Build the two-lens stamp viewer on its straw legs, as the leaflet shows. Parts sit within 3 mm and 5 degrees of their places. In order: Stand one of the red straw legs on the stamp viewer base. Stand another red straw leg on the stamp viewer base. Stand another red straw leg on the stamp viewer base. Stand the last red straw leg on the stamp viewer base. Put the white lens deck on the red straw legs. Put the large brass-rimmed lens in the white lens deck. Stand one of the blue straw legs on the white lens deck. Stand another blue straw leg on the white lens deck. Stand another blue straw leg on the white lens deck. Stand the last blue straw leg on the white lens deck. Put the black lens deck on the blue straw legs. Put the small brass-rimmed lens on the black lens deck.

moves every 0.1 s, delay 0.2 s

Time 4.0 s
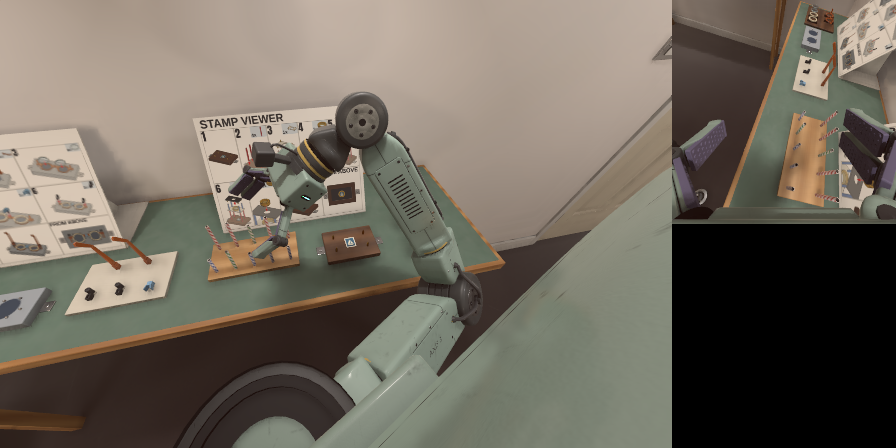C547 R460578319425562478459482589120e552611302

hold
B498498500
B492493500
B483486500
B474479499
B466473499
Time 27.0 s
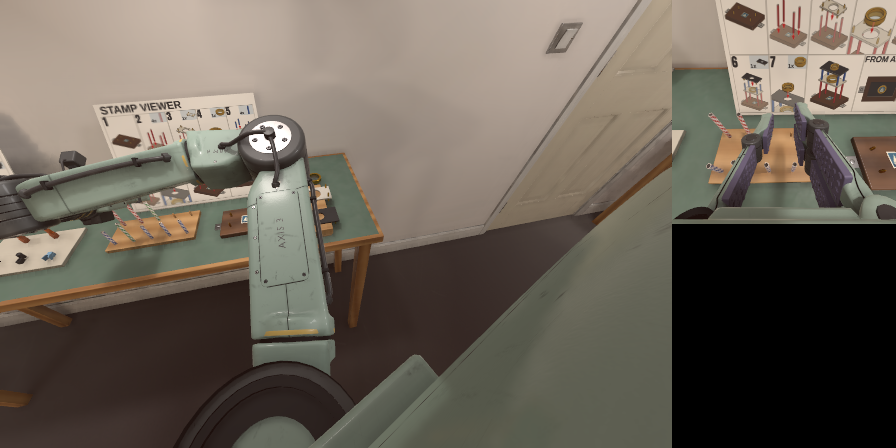C547 R374595359483556581598500521024e472554331

R476536512e479520498
R487532513e489517500
R494523513e498514502
R499512509e501508502
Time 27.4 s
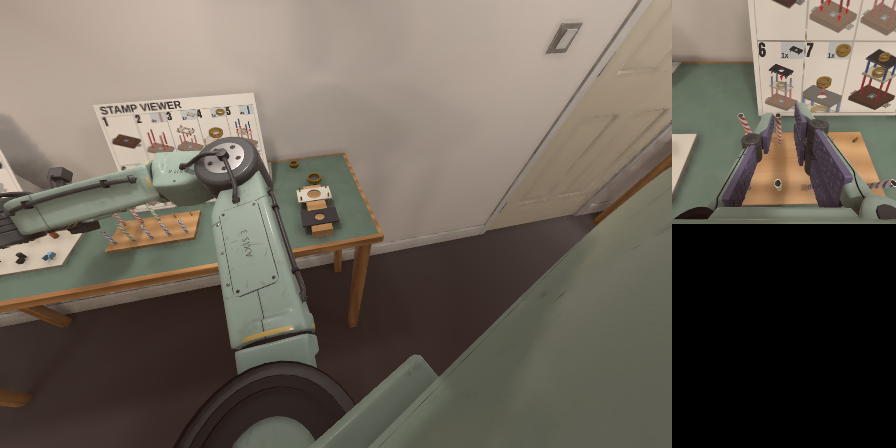C547 R358609364483556581598499521024e456564329

hold
hold
hold
R500500500500500500476
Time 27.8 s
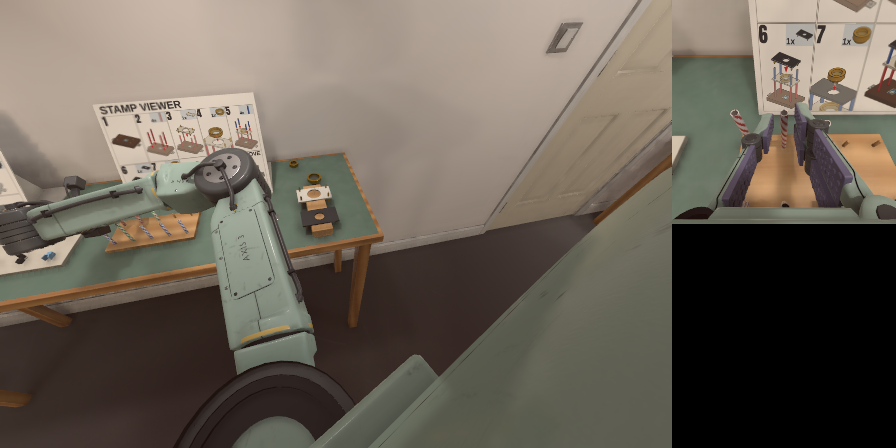C547 R357613367483555581598500521024e456566329

hold
hold
hold
hold
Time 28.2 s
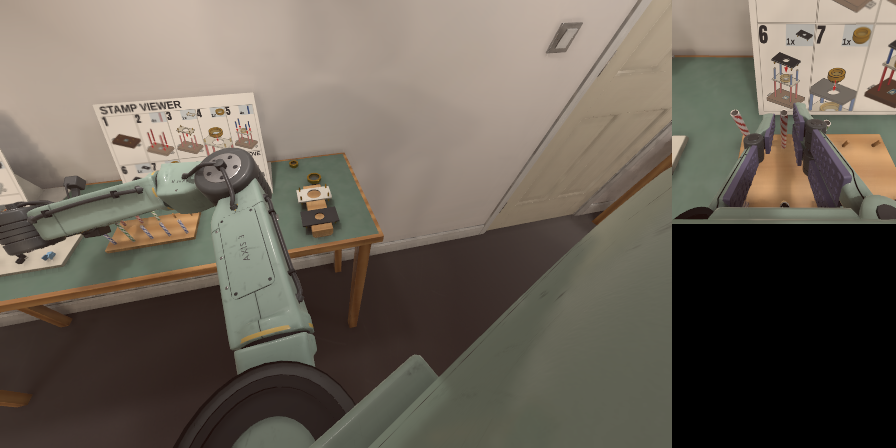C547 R357613367482555581598500521017e456566329

hold
hold
hold
R500494500
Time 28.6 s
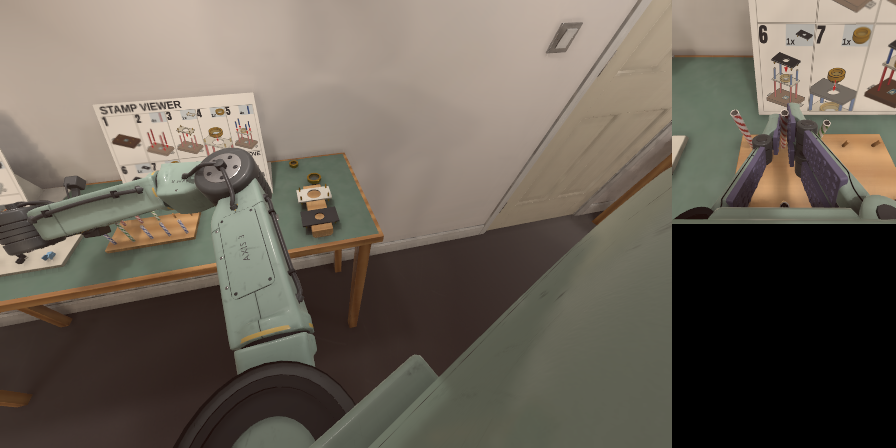C547 R357613367483555581598500521007e456566329

R500482500
R504469501
R510459502
R522458502
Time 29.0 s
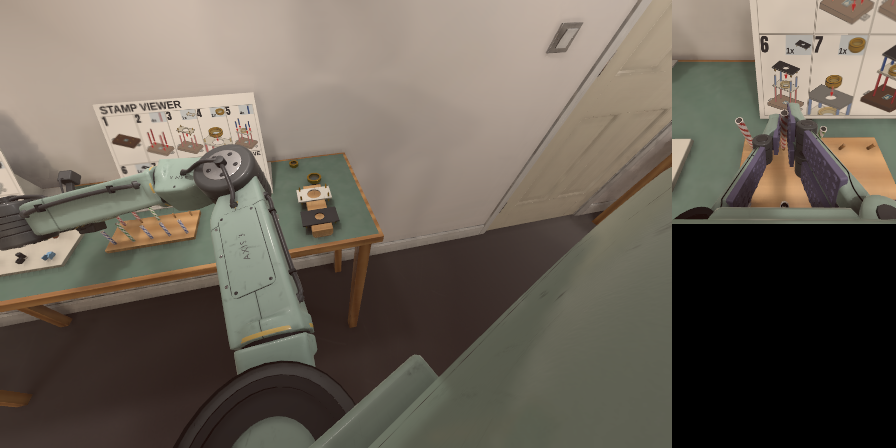C547 R357608367483555581598500521007e457564329

R537465503e537476504
R548477505e548480505
R553490506e552488505
R555501506e553494503
